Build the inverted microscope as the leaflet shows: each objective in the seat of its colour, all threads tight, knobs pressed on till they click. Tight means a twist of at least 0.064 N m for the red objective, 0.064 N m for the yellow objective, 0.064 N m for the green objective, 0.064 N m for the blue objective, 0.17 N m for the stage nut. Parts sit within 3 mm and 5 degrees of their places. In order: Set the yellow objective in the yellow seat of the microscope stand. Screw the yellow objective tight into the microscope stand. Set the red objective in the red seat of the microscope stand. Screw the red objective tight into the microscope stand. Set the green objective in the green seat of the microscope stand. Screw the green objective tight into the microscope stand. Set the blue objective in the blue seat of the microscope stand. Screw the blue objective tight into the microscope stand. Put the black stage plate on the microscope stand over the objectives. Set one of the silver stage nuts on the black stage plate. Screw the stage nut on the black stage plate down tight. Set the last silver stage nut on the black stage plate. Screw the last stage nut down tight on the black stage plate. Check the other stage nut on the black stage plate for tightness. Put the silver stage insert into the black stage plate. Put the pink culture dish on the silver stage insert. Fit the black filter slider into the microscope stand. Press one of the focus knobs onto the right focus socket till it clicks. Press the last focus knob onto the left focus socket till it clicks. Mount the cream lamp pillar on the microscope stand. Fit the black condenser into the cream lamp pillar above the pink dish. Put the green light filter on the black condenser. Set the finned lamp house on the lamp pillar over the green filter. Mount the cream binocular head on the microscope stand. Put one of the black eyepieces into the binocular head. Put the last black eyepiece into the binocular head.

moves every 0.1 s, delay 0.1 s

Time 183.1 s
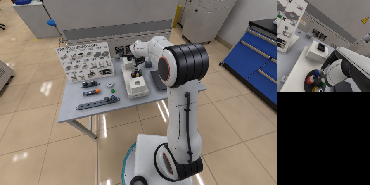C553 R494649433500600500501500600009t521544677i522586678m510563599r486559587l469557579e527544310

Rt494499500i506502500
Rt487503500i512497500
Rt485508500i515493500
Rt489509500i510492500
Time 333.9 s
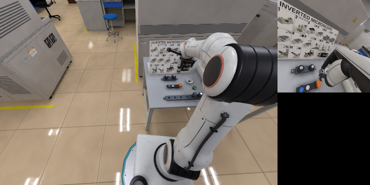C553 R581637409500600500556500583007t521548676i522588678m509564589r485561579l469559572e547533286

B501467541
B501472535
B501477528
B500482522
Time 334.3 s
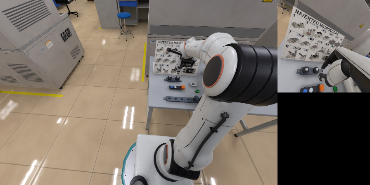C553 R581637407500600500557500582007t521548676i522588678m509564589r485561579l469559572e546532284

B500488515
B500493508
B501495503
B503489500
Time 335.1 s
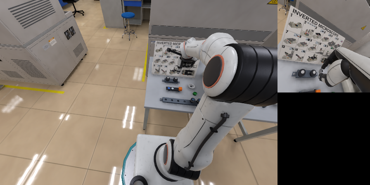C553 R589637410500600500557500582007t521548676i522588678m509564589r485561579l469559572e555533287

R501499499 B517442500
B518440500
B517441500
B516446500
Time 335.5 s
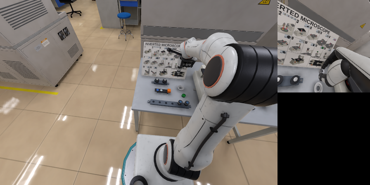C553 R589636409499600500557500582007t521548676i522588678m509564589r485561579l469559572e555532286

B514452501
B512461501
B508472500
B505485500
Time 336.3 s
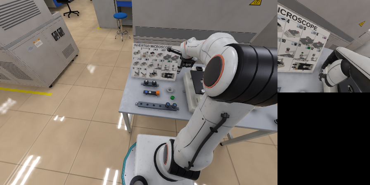C554 R581640406499600500557500582007t520548676i522588678m509564589r485561579l469559572e547536283

R502491499
R505482499t502512497i501488496
R518476499
R532475498500501500500
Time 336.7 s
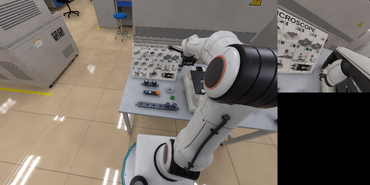C554 R584634406500600500557500582007t521548676i522588678m509564589r485561579l469559572e547536281

R547477498
R557481498500502499500
R562487498
R563491498500502499500
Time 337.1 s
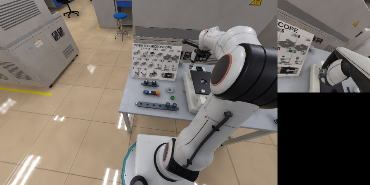C554 R607627406500600500559500581007t521548676i522588678m509564589r485561579l469559572e553537284

R561498498500502499500
R556504497500502499500
R544510498
R530514498501501498500
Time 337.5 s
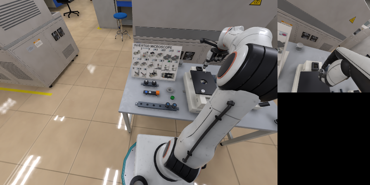C554 R629627405499600499560501580007t521548676i522588678m509564589r485561579l469559572e560541289

R514513499
R504510499
R500506499
R499504499
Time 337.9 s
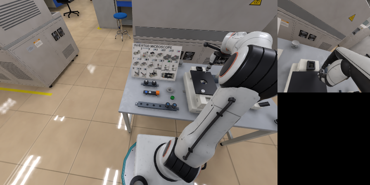C554 R635633405500600499561500579007t521548676i522588678m509564589r485561579l469559572e564543292

Rt500512497
hold
hold
hold
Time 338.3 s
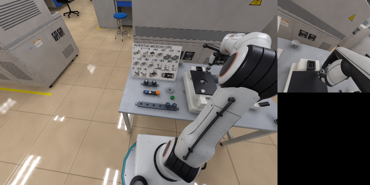C554 R635633405501600500561500579007t521548677i522588678m509564589r485561579l469559572e564543292

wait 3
R498498498
hold
R499499499
hold
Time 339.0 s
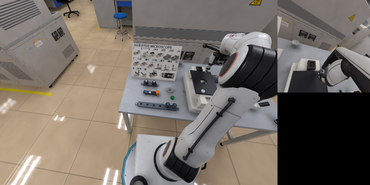C554 R634633405501600500561500579007t521548677i522588678m509564589r485561579l469559572e564543292

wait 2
R500500499
R501502498
R501504498
R501504499
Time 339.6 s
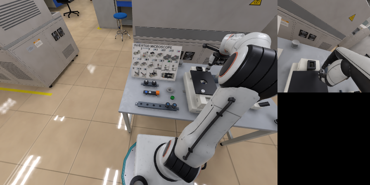C554 R635634405501600500561500579007t521548677i522588678m509564589r485561579l469559572e564543292

R500503499
R500503499
R500503499
R500504499
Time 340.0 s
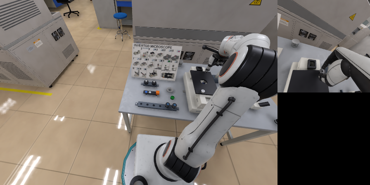C554 R635636405501600500561500579007t521548677i522588678m509564589r485561579l469559572e564543293

R499504499
R499503499t499512496
R499503499
R500503499
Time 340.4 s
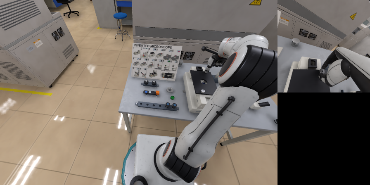C554 R635639405501600499561500579007t520548676i522588678m509564589r485561579l469559572e565544293

R499499499
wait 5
Rt501505499i501495499
Rt500501499i500499499m500500502r500499502l500500501
Rt499496500i500504500m500499503r500499503l500499503
Rt497496500i502504500m500499504r500499503
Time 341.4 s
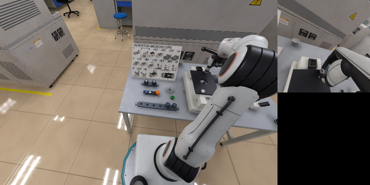C554 R635639405501600500561500579008t519547676i522590678m509564590r485560581l468559573e565544293

Rt491499500i508501500m500500504r500500503l501499503
Rt486504500i513496500
R500498499t485509500i514492500m500500502r500500502l501500502
Rt491509500i509491500m500500502r500499502
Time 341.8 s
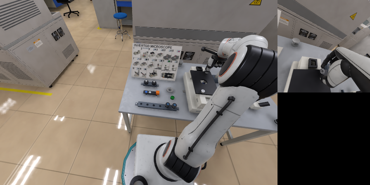C554 R635639405501600500561500579008t507547676i533590678m509564594r486559584l469558576e565544293

Rt498508500i502493500l501500502
Rt504507500i497493499m500500502r500500501
Rt506506500i496494499r500500501
Rt506503500i497496499
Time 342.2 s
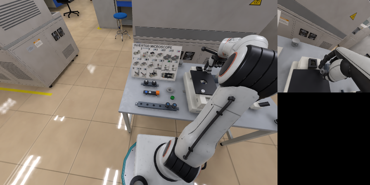C554 R635639405501600500561500579000t503556676i537582678m509564597r486559586l469558578e565544293

Ri497497499r500500501
Rt507501499i496498498m500500501l500500501
Rt509500499i495498498
Rt510500499i493498498
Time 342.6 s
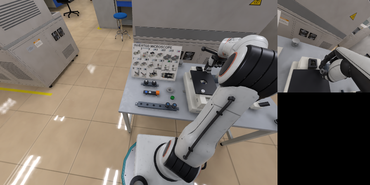C554 R635639405501600500561500579000t505554676i534584678m509564597r486559587l469558579e565544293

Rt510501499i493498499
Rt510502499i493497499
Rt509504499i494496499
Rt508505498i496495498
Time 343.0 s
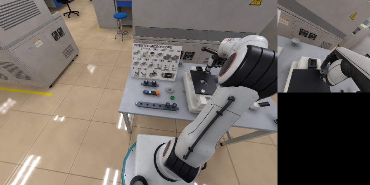C554 R635639405501600500561500579006t515549676i525588679m509564598r486559588l469558579e565544293

Rt504499499i498501499
Rt502496499i500504499
Rt500496500
Rt494498500i505502500r500500501
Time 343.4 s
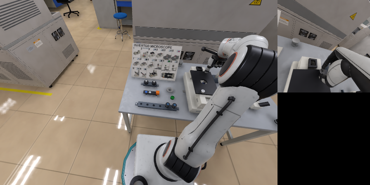C554 R635639405501600500561500579011t519546676i522591678m509564598r486559588l469558579e565544293

Rt488503500i511497500
Rt484508500i514493500
Rt487509500i512491500
Rt495508500i505493500
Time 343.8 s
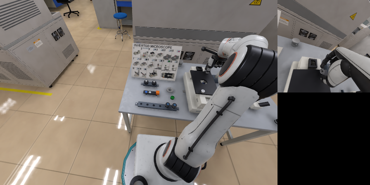C554 R635639405501600500561500579005t504549676i536588678m509564598r486559588l469558580e565544293

Rt503507500i499493500
Rt506507500i495493499
Rt506504500i496496499
Ri497497499
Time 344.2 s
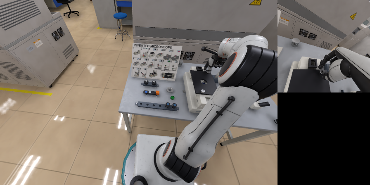C554 R635639405501600500561500579000t503556676i537581678m509564598r486559588l469558580e565544293

Rt507502500i497498499
Rt507501499i495498498
Rt509500499i494499498
Rt510501499i493498498
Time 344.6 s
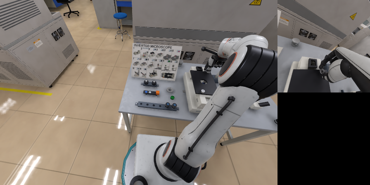C554 R635639405501600500561500579000t507553676i533585678m509564598r486559588l469558580e565544293

Rt510502499i493497499
Rt510503499i494496499
Rt509504498i496495498
Rt506505498
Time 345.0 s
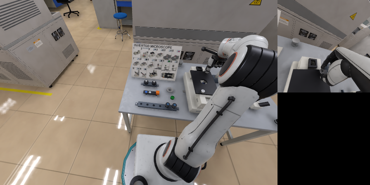C554 R635639405501600500561500579007t516548677i524589679m509564598r486559588l469558580e565544293

Rt503502499i499498499
Rt501497500i499503500
Rt501496500i500504500
Ri500503500
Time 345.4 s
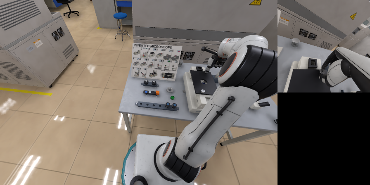C554 R635639405501600500561500579010t519546676i522591678m509564598r486559588l469558580e565544293

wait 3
Rm500500501
Rt502498501i499499500m499500503r500500503l500499502
Rl501498504
Rt502496500i499501500m500500503r500500503l501498504
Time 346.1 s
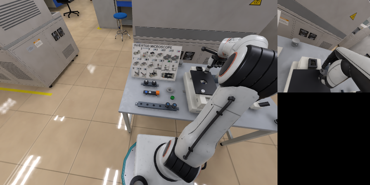C554 R635639405501600500561500579014t520542677i522593678m509564600r486559590l469557581e565544293

R500494499m500500503r500499502l501499503
R499487499r500499502
R499483499m500499502
R499485499m500499502r500499501
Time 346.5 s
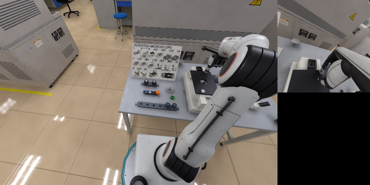C554 R635635405501600500561500579018t521539676i521594678m509563603r486558593l470555585e564543292

R500491499
Rm500499502
hold
hold
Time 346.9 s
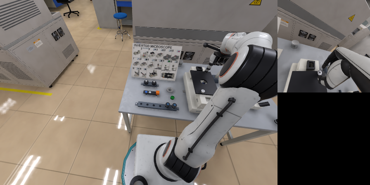C554 R635632405501600500561500579017t521539676i521594678m509561606r486557594l470555585e564543292

Ri500501500
Rt500490503i500512503m499500511
Rt499472503i503530503m498510537
R499498499t500461501i507541500m497546563
Rt501462498i507535497m499574556
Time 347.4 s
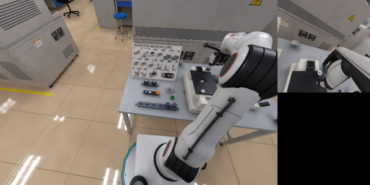C554 R635632405501600500561500579066t521512679i525625681m507574649r486557594l470555585e564543292

Rt501472496i508523496m502565529
Ri506511497m502537505
R500499499m502519500
hold
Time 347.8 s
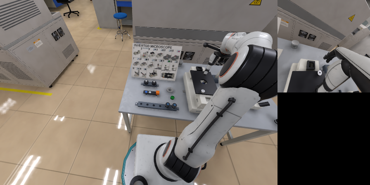C554 R635632405501600500561500579136t522485675i533645678m509643678r486557594l470555585e564543292

hold
hold
R500498499502500500500t500508502i500498500m500496500
R500498499504500499500t500514502i500492500m500490500
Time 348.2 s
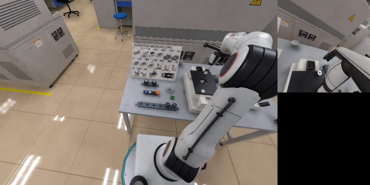C554 R635632405501600501561499579136t522487676i533643679m509648678r486557594l470555585e564543292

R500499498t500514501i500492499m500489500
R500501499502500499500t500510499m500488500
R500502499t499508499i501494499m500488500
R500502499t499511500i501489500m500488500
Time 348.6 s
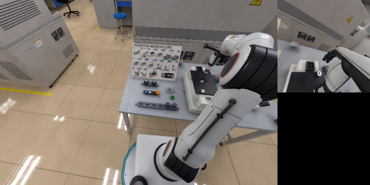C554 R635633405502600504561495579111t522502677i533634678m509634678r486557594l470555585e563542290

Rt500513500i500488500m500488500
Rt500512500i500488500m500488500
R499499499t500510500i500488500m500488500
Rt500509500i500488500m500488500
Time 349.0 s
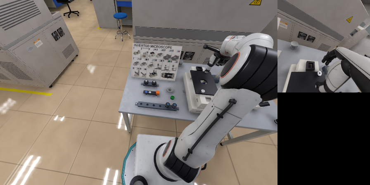C554 R635633405502600504561495579077t521518677i534617678m509616678r486557594l470555585e563542290

Rt500509500i500488500m500488500
Rt500509500i500488500m500488500
Rt500509500i500489500m500494500
Rt500509500i500495500m500494500
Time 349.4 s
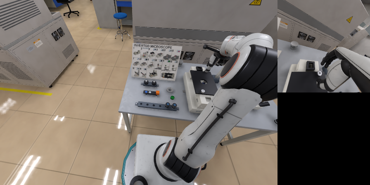C554 R635633405502600504561495579053t521528677i534603678m509602678r486557594l470555585e563542290

Rt500499500m500498500
Rt500503499i500496499m500494499r500500498l500500498
R500500499t500499500i500499500m500499500r499500500l501500500
R500505499t501509499i499496500m500496499r500500499l501500499
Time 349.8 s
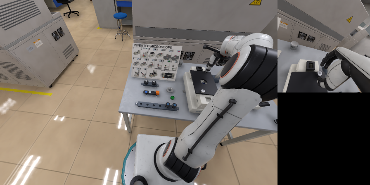C554 R635633405502600504561495579042t521533676i534597678m509597678r486557593l470555584e563542290

R501511499t500501500i500501500m500501500r500500501l500500501
R501513499500500499500t500504499i500498499m500498499
R500511500t500498500i500502500m500502500
R499506500500500500500t500499501
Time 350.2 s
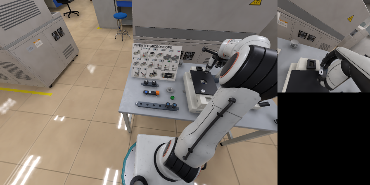C554 R636639405503600504561495579038t522537676i534596677m509596677r486557594l469555585e564543292

hold
hold
Rt500503500i500498500m500498501
Rt500506500i500496501m500496501
Rt500506500i500496500m500495500
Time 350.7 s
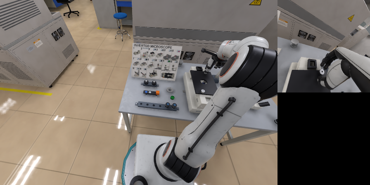C554 R636639405503600504561495579036t521538677i533596678m509596678r486557594l469555585e564543292

Rt500505500i500495500m500494500
Rt500505500i500494500m500494500
Rt500504500i500495500m500495500
Rt500500499i500494500m500494500
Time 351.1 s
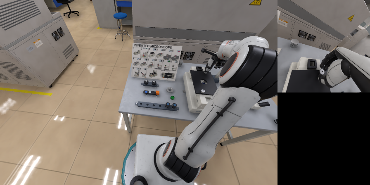C554 R636639405503600504561496579024t522543677i533589678m509588678r486557594l469555585e564543292

Ri500494500m500495500
Rt500499500i500494500m500495500
Ri500494500m500494500
Ri500496500m500494500
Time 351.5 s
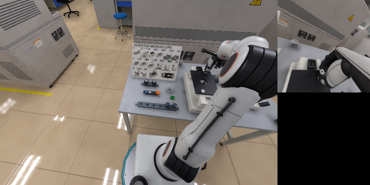C554 R636639405503600504561495579019t521542677i534583679m509582678r486557594l469555585e564543292

Ri500499500m500494500
Rt501514497i499493497m500495497r500500498l501500498
Rt502527492i498486495m499490494r500500496l501501496
Rt503536487i496482493m499485491r500500496
Rt503529490i496485494m499487493r500500496l501501496
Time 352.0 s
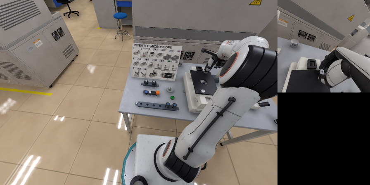C554 R636639405503600504561496579014t521545677i534581678m509579678r486557591l470556582e564543292

Rt503530489i496483493m499486493r500500496l501501497
Rt503530490r500501496l501501497
Rr500501496l500501497
R499498499500501500500
